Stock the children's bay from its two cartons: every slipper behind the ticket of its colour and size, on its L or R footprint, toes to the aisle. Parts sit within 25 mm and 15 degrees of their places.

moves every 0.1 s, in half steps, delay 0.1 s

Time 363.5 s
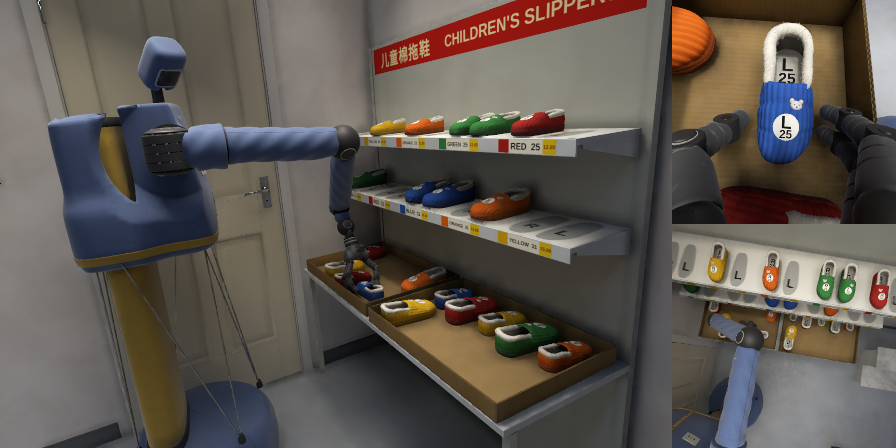C514 R515671655522585452409500458087t500445677i515554678m485554678e502522621

hold
Rt500504500i500496500m500496500
Rt500512500i500488500m500488500
Rt500512500m500488500
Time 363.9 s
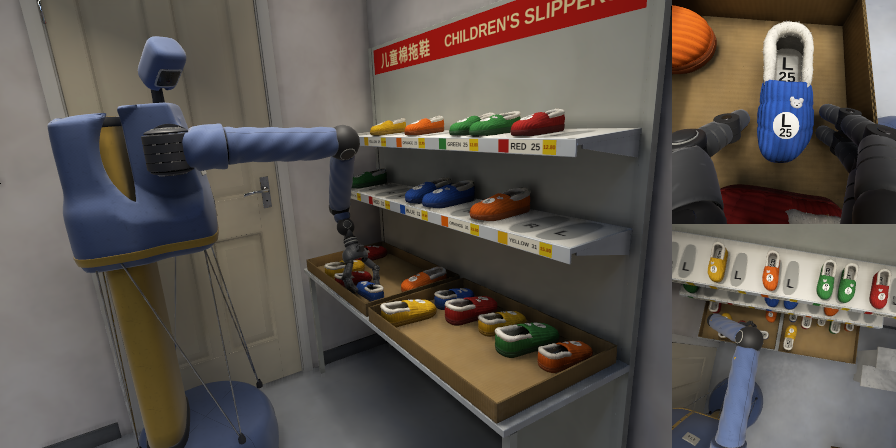C514 R514671655522585452409500458079t500449677i515550678m485550678e502522621

Rt500512500i500488500m500488500
Rt500512500i500488500m500488500
Rt500503499i500498499m500498499
Rt500510498i500493499m500494499
Rt500517496i500488497m500488497
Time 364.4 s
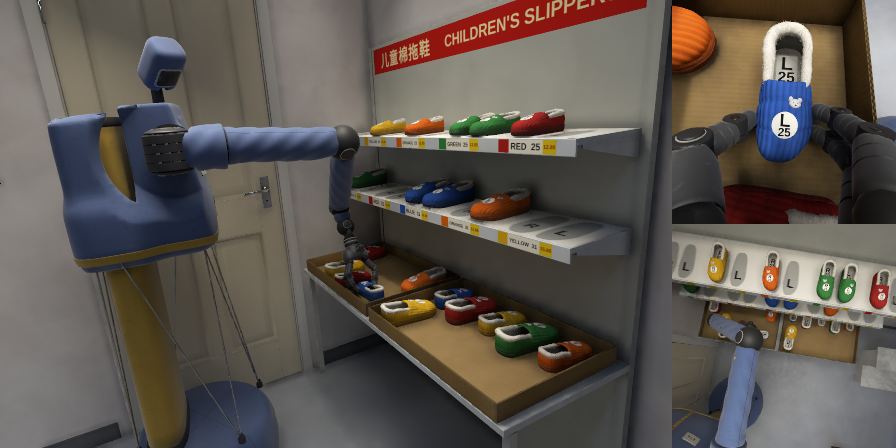C514 R514671655522585452409500458064t500456677i515543678m485543678e502522621

R500496500t500519496i500486497m500486497
R500486500t500519496i500485497m500485497
R497470501e501478503
R496448502e496442517
R498430503
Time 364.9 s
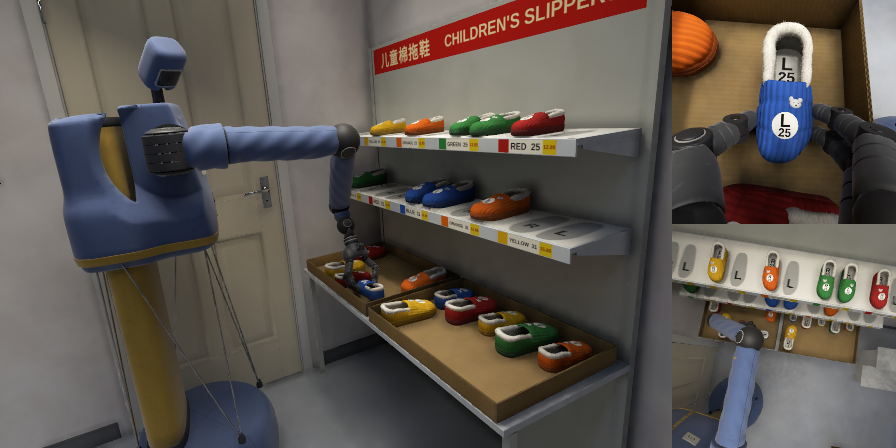C514 R515667655522585452409500458063t500457676i515542678m485542678e502515622

R500422500e497430505
R498426499e498444499
R499442502e499458494
R497464501e494470505
